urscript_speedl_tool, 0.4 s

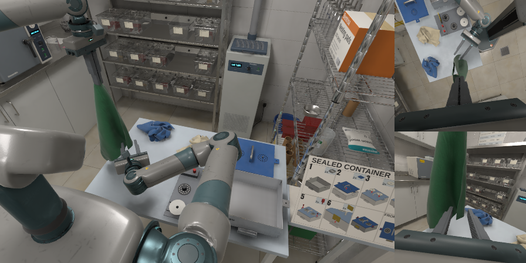R -292 724 697, -34 21 92, 94 0 35, 45. L -357 419 727, 0 100 0, -43 -1 -90, 2. Base. Camera 912, 1 68 74, 100 -2 0

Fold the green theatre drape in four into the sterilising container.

speedl(in_tool([-0.001, 0.003, 0.000, 0.00, 0.00, 0.00]), a=5) # right
rq_move(166) # right
speedl(in_tool([0.000, 0.000, 0.000, 0.00, 0.00, 0.00]), a=5) # left
rq_move(249) # left
set_base([0.000, 0.000, 0.000])
